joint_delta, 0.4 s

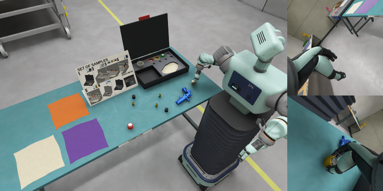R joints -58 -2 48 127 113 -96 -72, 5 -411 26, 13 -16 -98, 77 64 0, 34, tips 13 15 105, 18 61 106, 3 62 106. L joints 45 96 -23 144 103 -92 94, 357 272 304, 0 0 -100, -100 0 0, 50, tips 13 -8 105, 18 -71 105, 4 -71 105. Torso joints 319. Base. Camera 969 376 1180, -34 -57 -75, -85 52 0

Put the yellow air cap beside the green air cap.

R500500500500500500500483t501516497i500490498m501493498 L500500500500500500500501t500500500i500500500m500500500
